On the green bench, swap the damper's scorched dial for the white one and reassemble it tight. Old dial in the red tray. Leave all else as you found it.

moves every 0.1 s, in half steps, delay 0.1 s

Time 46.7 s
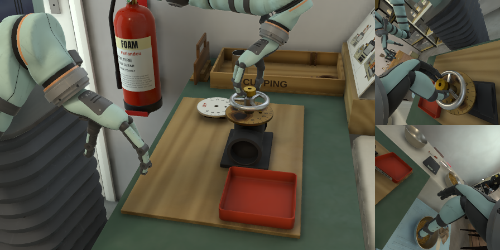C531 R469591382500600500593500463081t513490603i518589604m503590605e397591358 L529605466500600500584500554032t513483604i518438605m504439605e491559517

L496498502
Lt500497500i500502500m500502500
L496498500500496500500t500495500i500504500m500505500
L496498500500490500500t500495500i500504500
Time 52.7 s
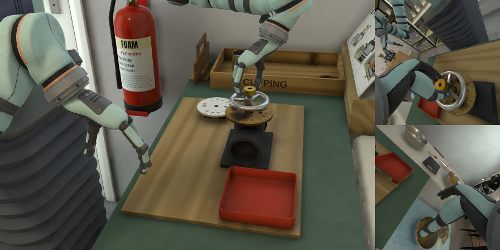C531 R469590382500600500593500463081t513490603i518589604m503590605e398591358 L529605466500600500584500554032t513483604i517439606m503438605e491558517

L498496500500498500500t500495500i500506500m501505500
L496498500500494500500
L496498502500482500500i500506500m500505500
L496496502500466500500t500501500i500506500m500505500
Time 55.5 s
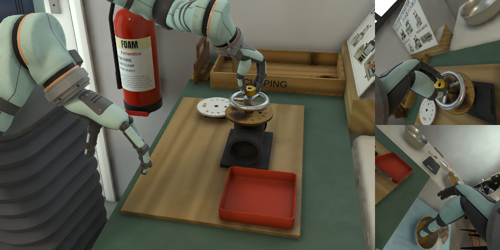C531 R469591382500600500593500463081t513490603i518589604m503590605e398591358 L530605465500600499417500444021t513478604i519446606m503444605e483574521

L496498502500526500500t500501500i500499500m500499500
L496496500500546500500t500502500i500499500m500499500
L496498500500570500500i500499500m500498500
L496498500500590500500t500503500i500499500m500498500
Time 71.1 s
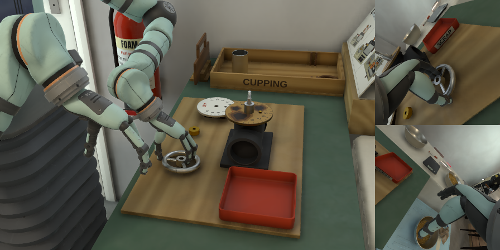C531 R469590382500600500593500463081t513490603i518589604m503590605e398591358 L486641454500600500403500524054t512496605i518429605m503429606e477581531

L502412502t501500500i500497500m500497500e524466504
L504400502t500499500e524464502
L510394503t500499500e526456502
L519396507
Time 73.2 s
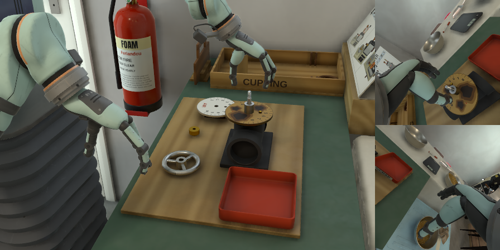C531 R469590382500600500593500463081t513490603i518589604m503590605e397591358 L530601466500600500403500524055t513495605i518428605m503427606e486556543

L498530500t500496500i500505500m500505500
L496540500t500496500i500505500m500505500
L496540500t500496500i500505500m500505500
L498534500t500496500i500505500m500506500
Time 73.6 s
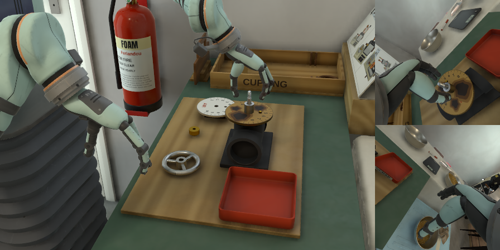C531 R469590382500600500593500463081t513490603i518589604m503590605e397591358 L530610466500600500403500524042t513489605i518435605m503434606e484561543

L498526500t500496500i500505500m500506500
L498516500t500496500i500505500m500506500
L498506500t500496500i500505500m500506500
Lt500496500i500505500m500506500
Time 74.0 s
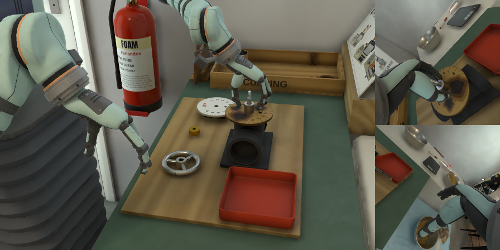C531 R469590382500600500593500463081t513490603i518589604m503590605e397591358 L530615466500600500403500524032t513485605i518440605m503440606e483563542

Lt500495500i500505500m500506500
Lt500495500i500505500m500506500
Lt500495500i500505500m500506500
Lt500495500i500505500m500506500
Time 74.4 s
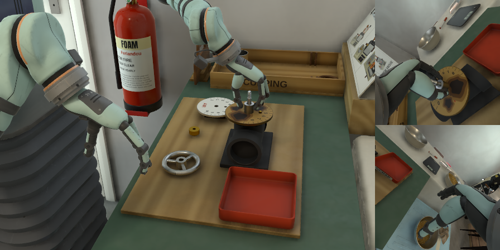C531 R469590382500600500593500463081t513490603i518589604m503590605e397591358 L530615465500600500403500524021t513480605i518446605m503447606e483563542

Lt500495500i500505500m500501499
Lt500498500i500501500m500502499
Lt500494498i500504498m500504498
Lt500489497i499506497m500506498
Lt500491497m500505498
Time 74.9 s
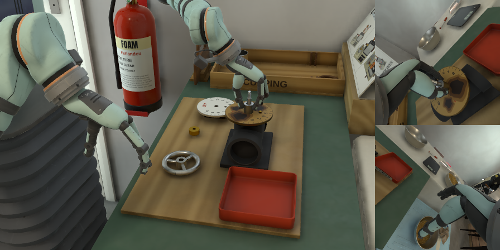C531 R469590382500600500593500463081t513490603i518589604m503590605e397591358 L530615465500600500403500524017t513478605i518448606m503449606e483563542

hold
Li500505499
hold
hold
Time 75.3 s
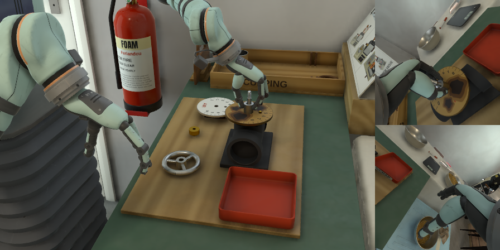C531 R469590382500600500593500463081t513490603i518589604m503590605e397591358 L530615465500600500403500524015t513477604i517449605m503450606e483563542

L498486500
L498474500
L496462500
L496450500
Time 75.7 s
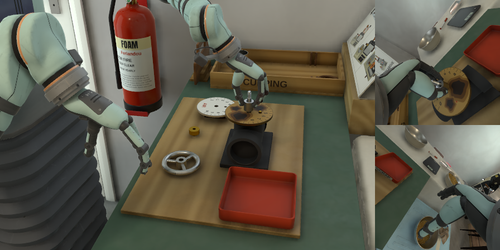C531 R469590382500600500593500463081t513490603i518589604m503590605e397591358 L530612466500600500403500524015t513477604i518449605m503450606e484562542

L496438500
L494434500500500502500t500491498i499506498
L480448505t500489497i499507497m501505498
L463464511t501488497e499476518
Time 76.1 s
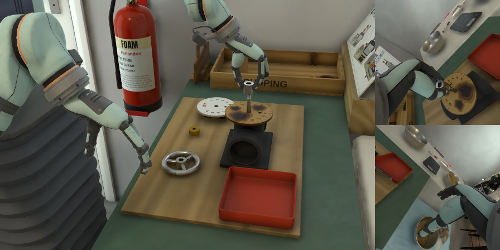C531 R469590382500600500593500463081t513490603i518589604m503590605e397591358 L529599466500600500403500524015t513477604i518449605m503450606e485555544

L439482517e494482525
L419494520
L410504525
L406514525
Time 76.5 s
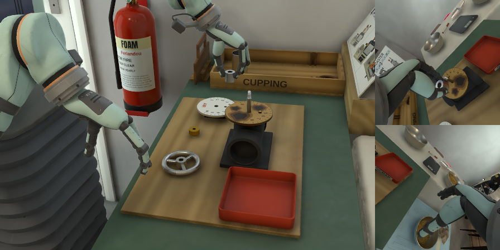C531 R469591382500600500593500463081t513490603i518589604m503590605e398591358 L517596469500600500403500524015t513477604i517450605m503450606e484553549

L415536522
L433558517
L453580512t501490498i500505499
L472592506t500492498i500504499m500504498
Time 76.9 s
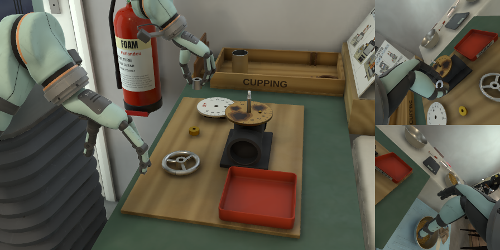C531 R469590382500600500593500463081t513490603i518589604m503590605e398591358 L499604474500600500403500524015t513477604i517450605m503450606e479557554

L486598503t501491498i500505499
L492598503t501490497i500506498m500505498e476548496
L494588502t501488497i500507498e481540493
L494574500e483534491
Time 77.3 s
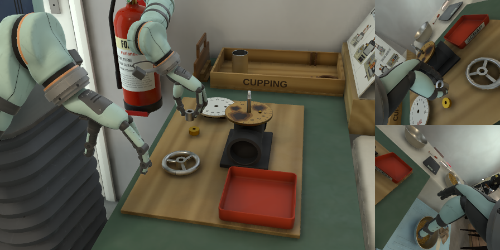C531 R469590382500600500593500463081t513490603i518589604m503590605e398591358 L495626475499600500403499524015t513477604i518449605m503450605e473569554

L496554500e487526493
L498536500e492516495
L498524500t500490498i499506498e496512496
L498514500t500492498i499505498m501504498e498506498
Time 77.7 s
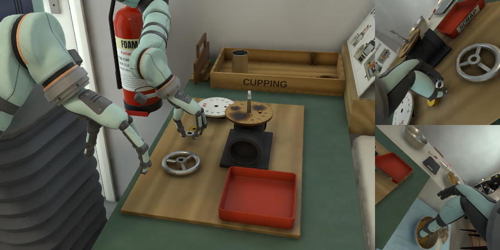C531 R469590382500600500593500463081t513490603i518589604m503590605e398591358 L495640475500600500403499524015t513477604i518449605m503450606e471575553

L498506500
hold
Lt501491498i500504499m500504499
hold
Lt501493498i500503499m500503499
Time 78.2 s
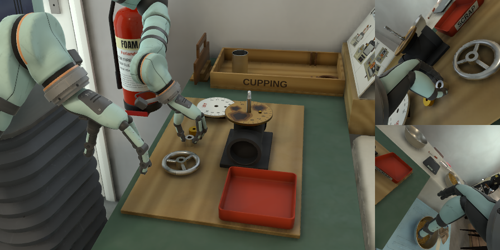C531 R469590382500600500593500463081t513490603i518589604m503590605e398591358 L495642475500600500403500524016t513478604i518450605m503450605e470576552

L498496500t500498500i500501500m500501500
L498494500t500501500i499500500m500499500
L498486500t500501500i500499500m500498500
L498474500t500502500i500498500
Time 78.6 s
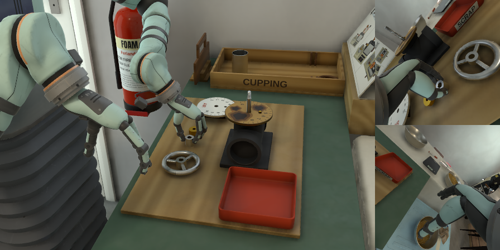C531 R469590382500600500593500463081t513490603i518589604m503590605e398591358 L495642475500600500403500524017t513479605i518449605m503449606e470576552

L496460500506506498500t500502500i500497500m500497500
L496448500514512497500t500505500i500493500m500493500
L494446496528526496500t500504500i500492500m500491500
L490448495542538495500t500501500e540472467
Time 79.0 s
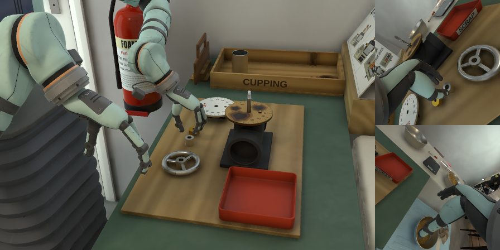C531 R469590382500600500593500463081t513490603i518589604m503590605e398591358 L495634475501600505404500528023t513481605i518445605m503445606e472573553

L487450493550544492500e543474457
L489456491552544492500e538478451
L493466490550544492500
L493476490550544494500
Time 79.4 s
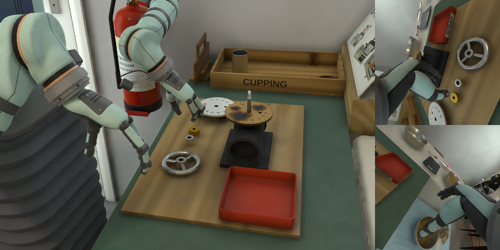C531 R469590382500600500593500463081t513490603i518589604m503590605e398591358 L493623475513592537417490555031t513483605i518439605m503439606e480568544

L495482490552544494500
L497484488550544492500
L497486488550544492500
L497488490550544492500
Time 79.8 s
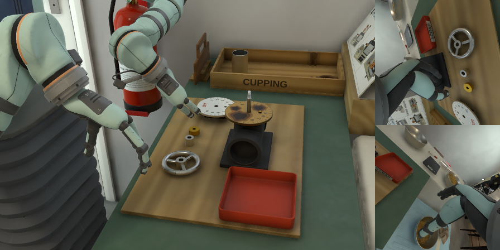C531 R469590382500600500593500463081t513490603i518589604m503590605e398591358 L493619473535571561439469573031t513482605i518439605m503438606e486566533

L499490492550544492500
L499492492550544492500
L500496494548544492500
L500498496548544494500
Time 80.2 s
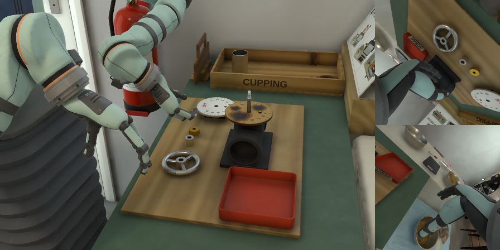C531 R469590382500600500593500463081t513490603i518589604m503590605e398591358 L494616471562543566462443573031t513482605i518439605m503438606e488565523

L502500496550544494500
L502504498550544492500e508488469
L504506500550544492500
L506506500548544492500
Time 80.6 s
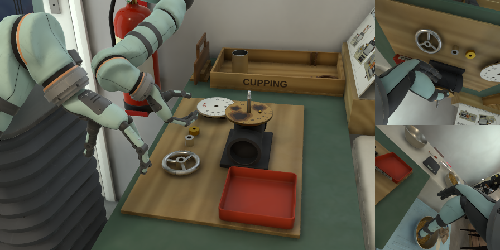C531 R469591382500600500593500463081t513490603i518589604m503590605e398591358 L496616469587512548482417552031t513482605i518439605m503438606e490562515

L506506500548544492500
L506508502550544492500
L510508503550544494500
L514506503546540495500e510466477
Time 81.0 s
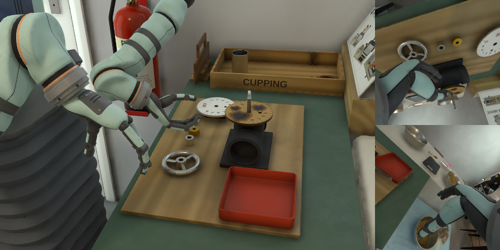C531 R469590382500600500593500463081t513490603i518589604m503590605e398591358 L498618468598494517490403522031t513482605i518439605m503438606e491558511

L530508500534530495500e510462479
L546508497520518497500e509466485
L542504499510508499500
L528502500
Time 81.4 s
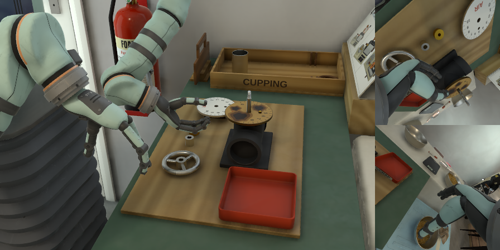C531 R469590382500600500593500463081t513490603i518589604m503590605e398591358 L505620467599489495489401502031t513482605i518439605m503438606e493552508

L512498501500502500500
L502498502
L498498500500500500500
L498496500
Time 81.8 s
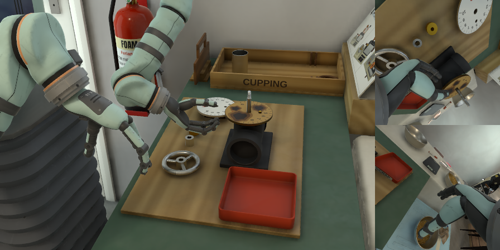C531 R469590382500600500593500463081t513490603i518589604m503590605e398591358 L509620467599489493489401501031t513482605i518439605m503438606e493550508

Lt500496500i500503500m500504499
L504498502t500494500i500505500m500506499
L512498501t500495500
L518496501t500496500i500502500m500501500
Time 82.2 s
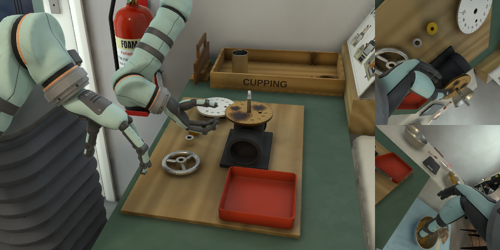C531 R469590382500600500593500463081t513490603i518589604m503590605e398591358 L510620467599489493489401501026t513480605i518442605m503441605e493550508

L522496500t500499500i500501500m500501500
L520496498t500497499i500503499
L514498499t499500500i500501500
Lt500501500
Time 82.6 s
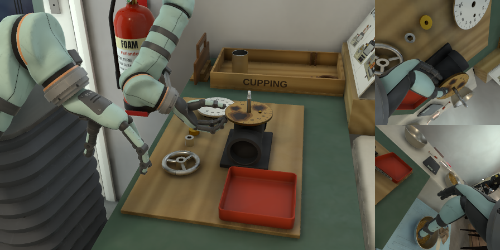C531 R469590382500600500593500463081t513490603i518589604m503590605e398591358 L514620467599489493489401501019t513476604i518444605m503444605e494548508

hold
Lt500501500
hold
Lt500497500i500503500m500502500
Lt500495500i500505500m500504500
Li500505500m500504500
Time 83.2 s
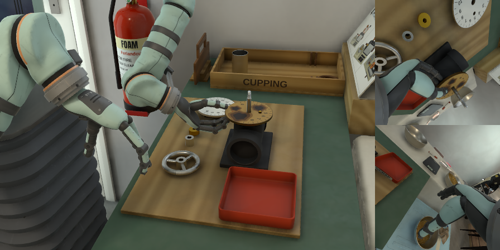C531 R469590382500600500593500463081t513490603i518589604m503590605e398591358 L515620467599489493489401501018t513476604i518446605m503445605e494548508

Lt500496500i500505500m500504500
Lt500496500i500505500m500504500
Lt500496500i500505500m500504500
Lt500496500i500506500m500505500
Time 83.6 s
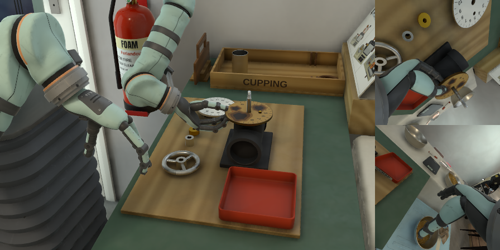C531 R469590382500600500593500463081t513490603i518589604m503590605e398591358 L515620467599489493489401501008t513471604i518451606m503450605e494548508

Lt500496500i500500499m500505500
Lt499500500i500499499m500505500
Lt500498499i500503499m501500500
Lt501487495i499511497m501503498
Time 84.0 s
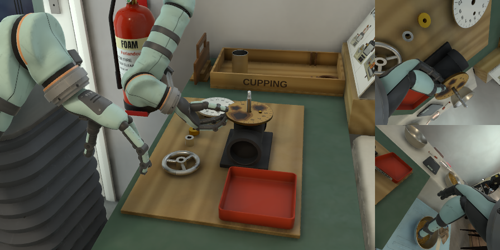C531 R469590382500600500593500463081t513490603i518589604m503590605e398591358 L515620467599489493489401501003t513469605i518453605m503454606e494548508

Lt503477490i498518494m501506496
Lt504471485i498521490m500510494
Lm500509495
hold
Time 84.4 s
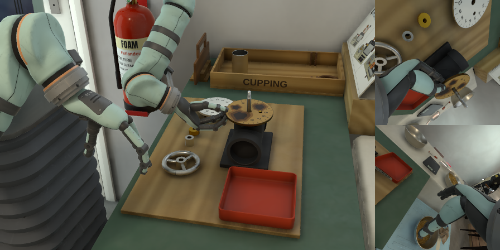C531 R469590382500600500593500463081t513490603i518589604m503590605e398591358 L515620467599489493489401501000t513468604i520456606m504454605e494548508

hold
L498486500500500496500
L498474500500500494500
L500464500
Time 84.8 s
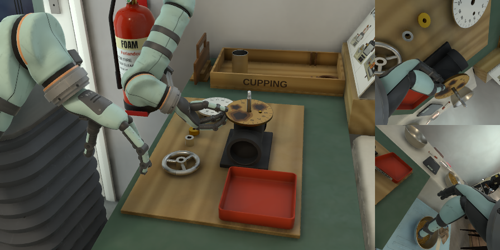C531 R469590382500600500593500463081t513490603i518589604m503590605e398591358 L515619467599488493488401501000t512467604i518456606m504455605e494548508

L500458500
L500456502e504466506
L502452502e502466502
L498450502t504486493i498517492m500507497
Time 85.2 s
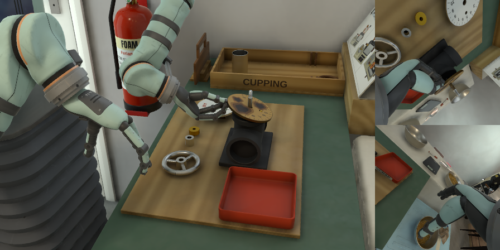C531 R469590382500600500593500463081t513490603i518589604m503590605e398591358 L516610467599487493487401501000t512458600i518459604m504456604e495540511

L498454498t504485492
L499454490t505484491i498515492m501507497
L500456478500502498500t505482490i498516491m501507496
L502472452500506498500m501508496
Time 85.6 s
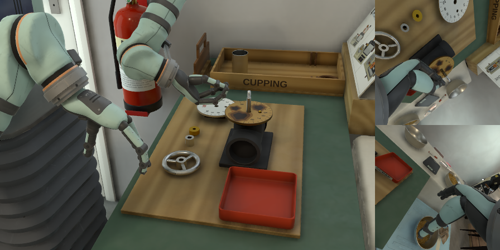C531 R469590382500600500593500463081t513490603i518589604m503590605e398591358 L515600465599487493487401501000t511458601i518461604m503456604e495533511

L503488428500508500500
L501494410500510500500t504488494i499511494m501505497
L502500398500512500500t503496498i500505498m501502499e489506429
L504516397500514504500t501504501i501500501m500499501e485514429
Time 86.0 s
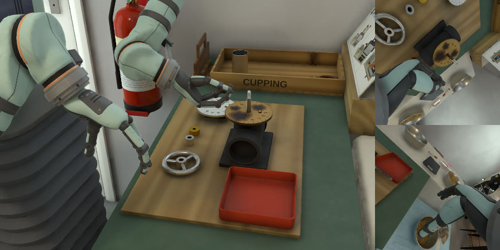C531 R469590382500600500593500463081t513490603i518589604m503590605e398591358 L517598447598486487487401502000t510458601i517461604m503456604e494534498

L503534404501516508500t501506501i502498501m500499501e483524439
L502558420503510518500
L501576440506504526500
L499580462504502526500
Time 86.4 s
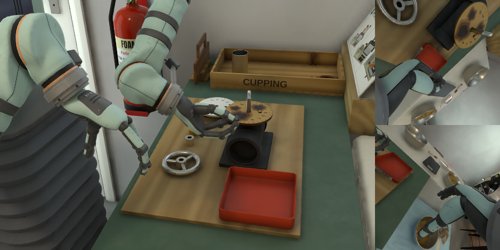C531 R469591382500600500593500463081t513490603i518589604m503590605e398591358 L518606429598493480493400501000t511462601i519459605m503455605e490539488

L498572478504502522500
L499550488503502516500
L498528496501502512500m500501500
L498514500
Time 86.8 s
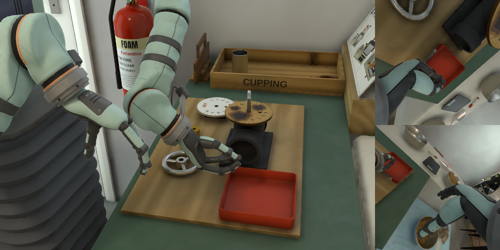C531 R469591382500600500593500463081t513490603i518589604m503590605e398591358 L518622422597509479509400497000t511463601i519459605m503455605e487548482

hold
Lm500501499
hold
Lt501501501i500501500
hold
L500496504i499501500
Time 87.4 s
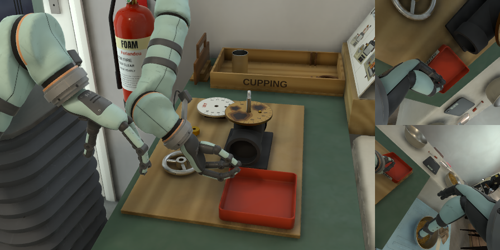C531 R469591382500600500593500463081t513490603i518589604m503590605e398591358 L518624422597512479512401497000t511463602i520459605m503456605e487549483

hold
hold
Lt501500500
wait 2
L491496509500498498500t501502501i501500500m500499500
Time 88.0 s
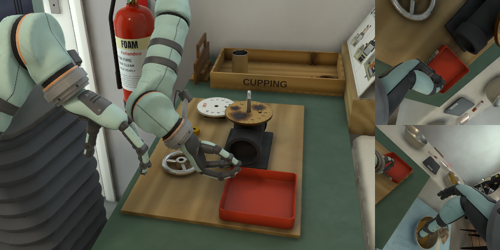C531 R469591382500600500593500463081t513490603i518589604m503590605e398591358 L518624422597512479512401497000t510463602i519459605m503456605e487549483

L479494518500498496500t501507501i501494501m500495500
L466490529500496494500t501512501i501487502m500491500
L453488540499494490500t501513501i501487501m500490500
L444488556497494486500i499490500e503504508
